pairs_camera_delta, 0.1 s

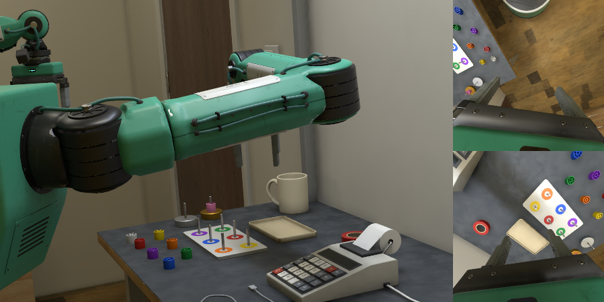R 68 22 1660, 9 97 22, -96 3 26, 72. L -432 -84 1772, 7 98 16, -97 3 26, 110. Camera 1278, -8 -98 -17

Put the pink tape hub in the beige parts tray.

R: position x=-21 y=+6 z=+54 rotation rx=+2.1 ry=+0.0 rz=-0.7 grip=-9 | L: position x=+0 y=+0 z=-1 rotation rx=+0.0 ry=+0.0 rz=-0.1
